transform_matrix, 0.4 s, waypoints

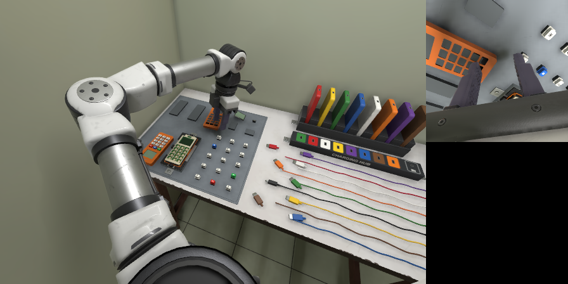R 753 -173 46, -3 14 -99, -98 -20 0, 44. Base. Camera 247 -20 514, 66 -17 -74, -25 -97 0
matrix: 0.197 -0.980 -0.031 0.753 -0.970 -0.199 0.139 -0.173 -0.142 0.003 -0.990 0.046; gripper: 0.044
base: 0.000 0.000 0.000

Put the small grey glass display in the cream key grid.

matrix: -0.234 -0.970 0.059 0.786 -0.944 0.242 0.227 -0.243 -0.234 -0.003 -0.972 0.046
